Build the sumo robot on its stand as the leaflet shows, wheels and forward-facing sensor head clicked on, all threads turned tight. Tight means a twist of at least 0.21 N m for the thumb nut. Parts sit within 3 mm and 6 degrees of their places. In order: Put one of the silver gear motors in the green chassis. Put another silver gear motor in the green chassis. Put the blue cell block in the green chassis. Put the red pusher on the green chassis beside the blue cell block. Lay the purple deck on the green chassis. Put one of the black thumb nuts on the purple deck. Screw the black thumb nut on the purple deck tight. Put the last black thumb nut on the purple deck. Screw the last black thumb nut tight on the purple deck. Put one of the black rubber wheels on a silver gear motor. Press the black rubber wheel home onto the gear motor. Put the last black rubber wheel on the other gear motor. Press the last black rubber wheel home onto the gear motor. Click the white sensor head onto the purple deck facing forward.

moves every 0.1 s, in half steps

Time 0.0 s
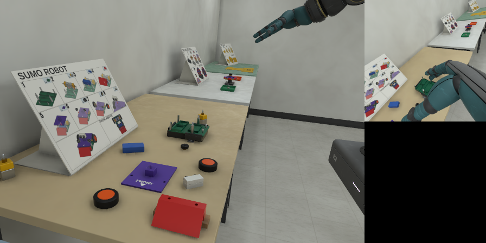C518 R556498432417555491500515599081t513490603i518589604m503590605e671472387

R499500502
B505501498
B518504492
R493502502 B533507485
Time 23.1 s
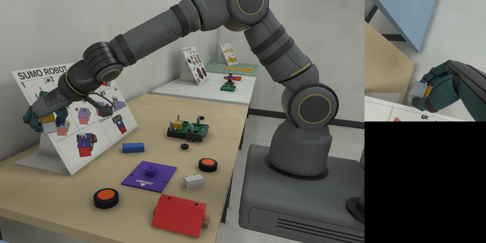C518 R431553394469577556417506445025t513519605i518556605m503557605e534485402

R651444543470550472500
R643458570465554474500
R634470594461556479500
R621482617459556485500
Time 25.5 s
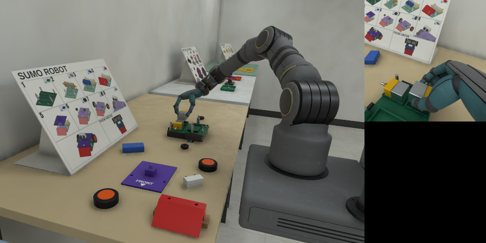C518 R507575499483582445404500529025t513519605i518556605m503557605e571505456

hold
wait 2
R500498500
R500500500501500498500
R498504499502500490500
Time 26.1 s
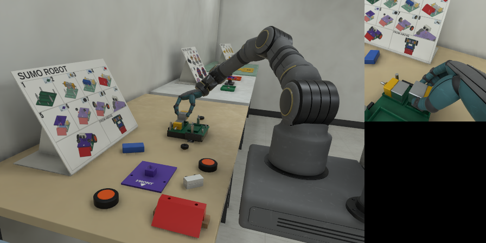C518 R508575499484582445404501529025t513519605i518556605m503557605e571505456

R494512498501500479500
R492516499499500474500
R491516501496500475500
R490514503
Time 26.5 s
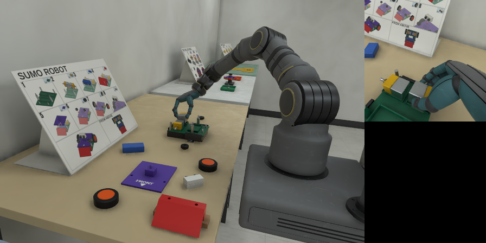C518 R507578499493583445405512529025t513519605i518556605m503557605e567505455

R491512501
R496510500502500505500
R503508499505500515500
R507510498507500522500
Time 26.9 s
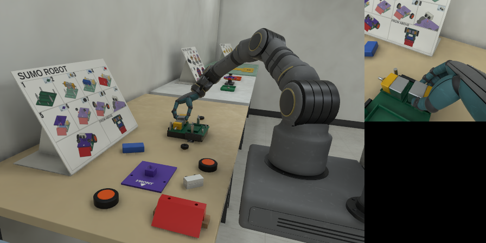C518 R506580499492583445405510529025t513519605i518556605m503557605e566506456

R507512498507502522500
hold
hold
R500502500501500503500
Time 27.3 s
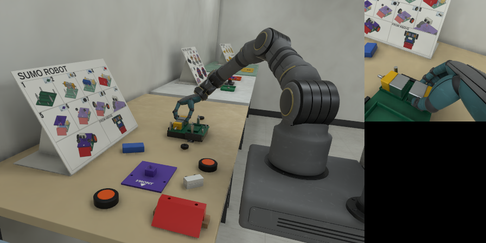C518 R507581499485584448405502530025t513519605i518556605m503557605e570506456

hold
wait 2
Rt501510498i499494498m500497499
Rt499500500i500499500m500499500
Rt500499500i500501500m500501500
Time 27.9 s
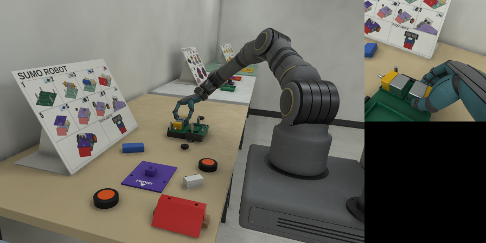C518 R507581499485584448405501530026t513518605i518557605m504557605e571506456

Rt500499500i500502500m500502500
Rt500499500i500503500m500503500
Rt500498500i500503500m500504500
Rt500493500i500508500m500510501
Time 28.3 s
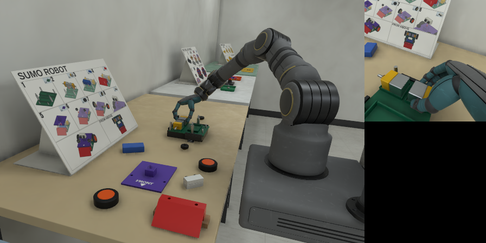C518 R507581499485584448405502530032t513516605i518560605m504560605e571506456

Rt500495500m500508501
Rt500497500m500505501
Rm500501500
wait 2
R501486498
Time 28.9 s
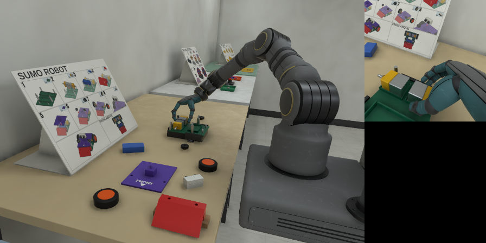C518 R507581499485584448405502530042t512511605i518566605m504567605e571506456

R501464498
R489438494504504500500i499500500
R471422485511514500500
R448422472520524499500
